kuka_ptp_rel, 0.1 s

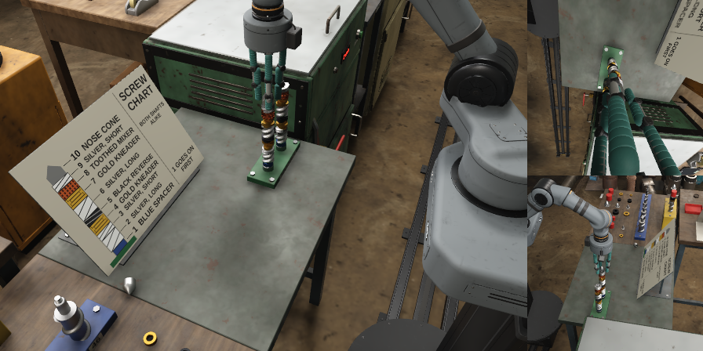R joints 68 -59 36 84 -20 71 -168, 530 -209 248, -1 0 -100, 65 76 0, 37. Torso joints 821. Base. Camera 265 612 841, 23 -67 -70, -95 -32 -1

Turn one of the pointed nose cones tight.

GRIP(19.8)
